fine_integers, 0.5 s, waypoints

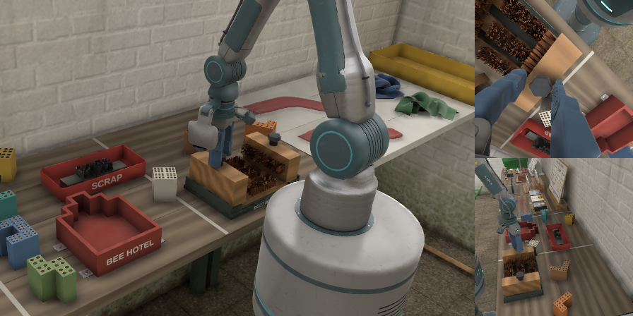R 378 49 133, 0 0 -100, -44 90 0, 48. Base. Camera -560 900 843, 62 -62 -48, -66 -75 11
37820,4889,13293,-7168,30551,-4,4772,0,0,0

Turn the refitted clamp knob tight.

36589,2620,13296,-23193,21196,107,4772,-2,6,3
